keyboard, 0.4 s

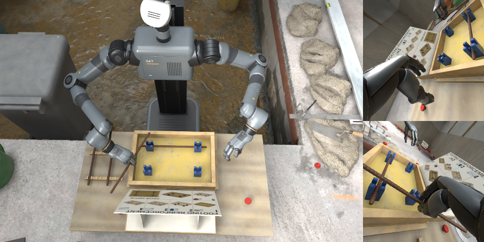R -269 1308 439, 22 97 -11, 85 -25 -46, 6, tips 17 35 123, 24 57 125, 6 58 124, -13 42 56. L 235 1270 460, -5 92 -39, 78 28 56, 66, tips 17 -5 124, 27 -88 125, 6 -88 125, -13 -40 66. Base. Camera 1609, -1 89 45, 100 1 0

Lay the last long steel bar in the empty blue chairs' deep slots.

R> d53 s7 e16 x6
